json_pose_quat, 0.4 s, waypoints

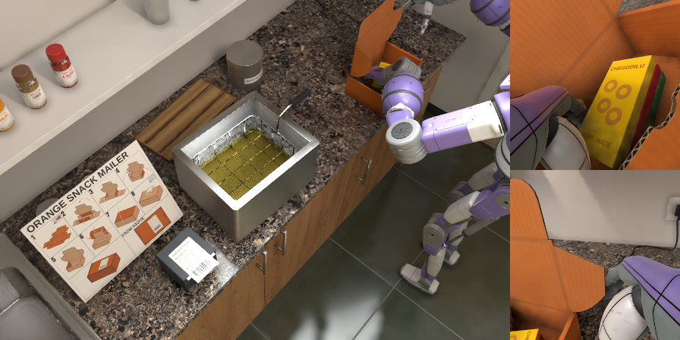R 500 -150 1053, 0 60 -80, 100 0 0, 88, tips 15 -5 124, 21 99 125, 4 98 125, -13 99 122. L 468 80 927, 4 7 -100, -94 34 -2, 78, tips 14 1 124, 20 -92 126, 4 -93 125, -12 -93 122. Base. Camera -24 1239 2234, 37 -41 -83, -75 -66 -1
{"right": {"position": [0.500, -0.150, 1.053], "rotation": [0.223, -0.672, -0.670, -0.224], "gripper": 0.088, "thumb": [0.015, -0.005, 0.124], "index": [0.021, 0.099, 0.125], "middle": [0.004, 0.098, 0.125], "ring": [-0.013, 0.099, 0.122]}, "left": {"position": [0.468, 0.080, 0.927], "rotation": [0.039, -0.574, 0.818, 0.016], "gripper": 0.078, "thumb": [0.014, 0.001, 0.124], "index": [0.020, -0.092, 0.126], "middle": [0.004, -0.093, 0.125], "ring": [-0.012, -0.093, 0.122]}, "base": [0.000, 0.000, 0.000]}

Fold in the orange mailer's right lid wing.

{"right": {"position": [0.474, -0.147, 1.053], "index": [0.021, 0.098, 0.126]}, "left": {"position": [0.466, 0.083, 0.912], "rotation": [0.039, -0.573, 0.818, 0.021], "gripper": 0.064, "thumb": [0.017, -0.005, 0.125], "index": [0.023, -0.094, 0.125], "ring": [-0.012, -0.094, 0.122]}}
